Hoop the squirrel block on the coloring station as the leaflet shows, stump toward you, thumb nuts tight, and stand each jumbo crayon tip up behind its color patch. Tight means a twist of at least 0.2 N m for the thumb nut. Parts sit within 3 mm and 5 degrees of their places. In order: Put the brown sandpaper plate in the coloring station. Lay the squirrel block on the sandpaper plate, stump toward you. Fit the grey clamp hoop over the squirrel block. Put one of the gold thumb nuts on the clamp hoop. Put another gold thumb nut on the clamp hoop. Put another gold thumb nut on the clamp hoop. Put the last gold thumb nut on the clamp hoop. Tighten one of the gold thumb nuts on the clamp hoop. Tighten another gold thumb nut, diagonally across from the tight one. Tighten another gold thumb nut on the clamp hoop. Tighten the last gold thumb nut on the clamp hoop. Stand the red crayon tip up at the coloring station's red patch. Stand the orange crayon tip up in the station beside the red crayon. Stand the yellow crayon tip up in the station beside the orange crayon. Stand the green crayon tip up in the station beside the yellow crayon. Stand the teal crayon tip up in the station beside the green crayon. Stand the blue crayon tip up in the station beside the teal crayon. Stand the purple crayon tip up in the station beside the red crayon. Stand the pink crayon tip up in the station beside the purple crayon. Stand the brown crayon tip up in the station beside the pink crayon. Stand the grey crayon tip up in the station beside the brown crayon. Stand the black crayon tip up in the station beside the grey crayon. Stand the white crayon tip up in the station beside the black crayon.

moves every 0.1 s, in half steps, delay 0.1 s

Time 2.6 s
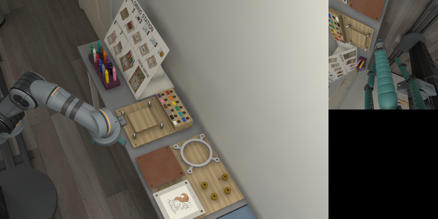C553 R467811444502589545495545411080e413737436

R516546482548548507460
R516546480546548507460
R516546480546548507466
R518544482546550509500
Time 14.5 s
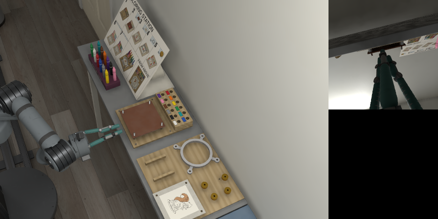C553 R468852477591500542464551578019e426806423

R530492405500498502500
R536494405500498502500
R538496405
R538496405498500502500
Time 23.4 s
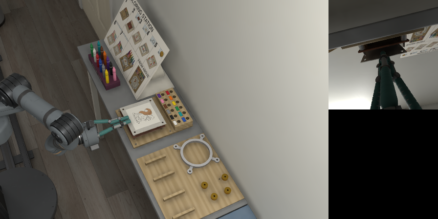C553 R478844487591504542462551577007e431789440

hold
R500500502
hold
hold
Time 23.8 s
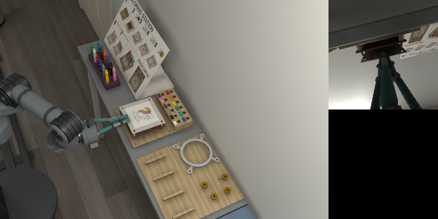C553 R477844488590506543460551576007e432787441

hold
R500502500500502500500
R500506500498502502500
R500508500
R500508500500500502500
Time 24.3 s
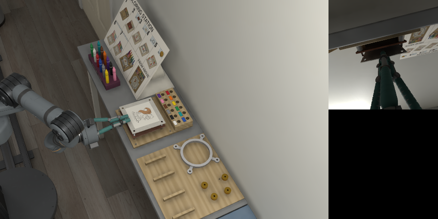C553 R477845488590507542461551576007e432788441

R502508500500500502500
R502508500498500502500
R500508500498500502500
R500508500498500504500
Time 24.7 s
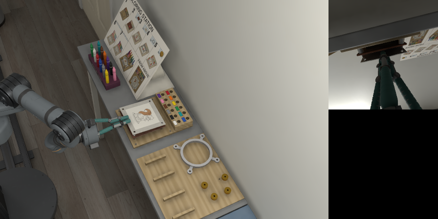C553 R477847488590509542460551576007e432788441

hold
hold
hold
R500500500500500500510
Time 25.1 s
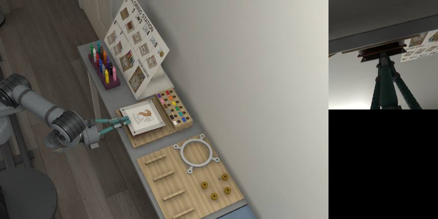C553 R477848488590511542459551576007e433788442

R500500500500500500504
hold
hold
R494500496
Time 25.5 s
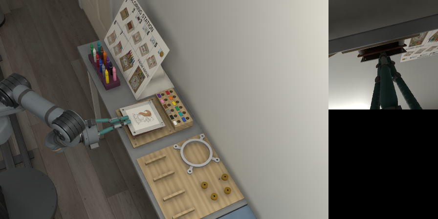C553 R477848488590511542459551576011e433788442

R486500492
R480500488500500500508
R476500488
R468498489500498498518
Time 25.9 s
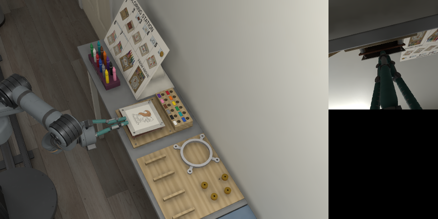C553 R474848487590511542459551576013e431789438

R458490487500492494500
R458472495498480482500
R464454513495464470500
R470448525489454462500
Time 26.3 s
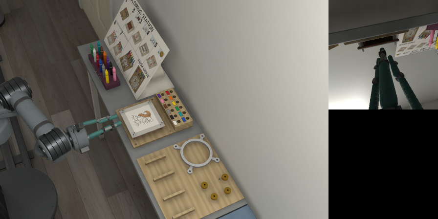C553 R465842486584500554456558569029e422791423

R475456527485450460500
R476468520481448460500
R480480518477448464500
R486488518473450467500
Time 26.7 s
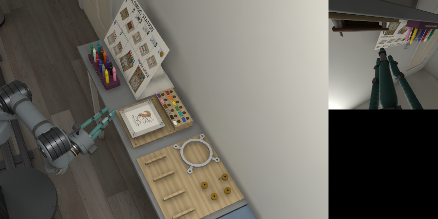C553 R460835491556490582454579541030e425784424

R490496520471450471500
R494500522469450473500
R498502524467450475500
R503502530466450477500
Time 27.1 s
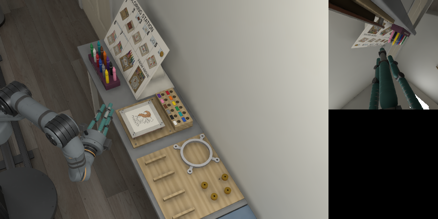C553 R458834495519504598463593504029e432775433

R507504534464452479500
R509502538462454481500
R511502542460454481500
R513500548458454479500
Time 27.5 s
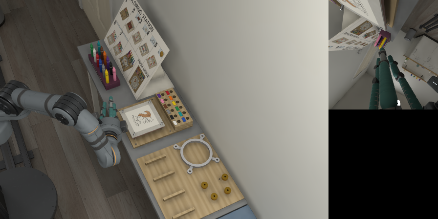C553 R460835503485532594483592466029e437766450

R513500554458456477500
R513498560458458477500
R515496564457460475500
R517496570455462471500
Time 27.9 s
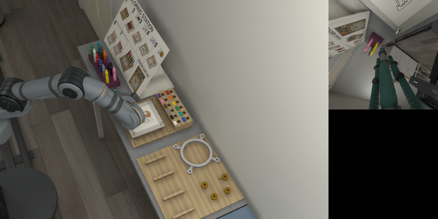C553 R464834515466564569515576437029e438759472

R518494576457464469500
R516490584459464465500
R516488588461464463500
R514486594463466459500
